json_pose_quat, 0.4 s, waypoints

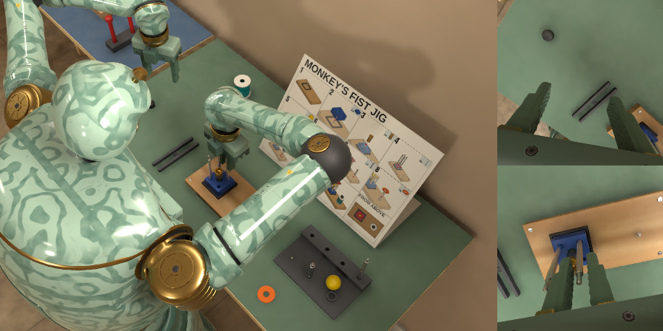R 370 7 124, 0 0 -100, -1 -100 0, 17. L 399 294 198, 0 1 -100, 48 -88 0, 66. Base. Camera -83 -549 1158, 39 41 -83, 73 -68 1
{"right": {"position": [0.370, 0.007, 0.124], "rotation": [0.001, 1.000, -0.005, 0.000], "gripper": 0.017}, "left": {"position": [0.399, 0.294, 0.198], "rotation": [0.003, -0.969, -0.247, -0.001], "gripper": 0.066}, "base": [0.000, 0.000, 0.000]}

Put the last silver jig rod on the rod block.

{"right": {"position": [0.370, 0.003, 0.172]}, "left": {"position": [0.398, 0.294, 0.198]}}
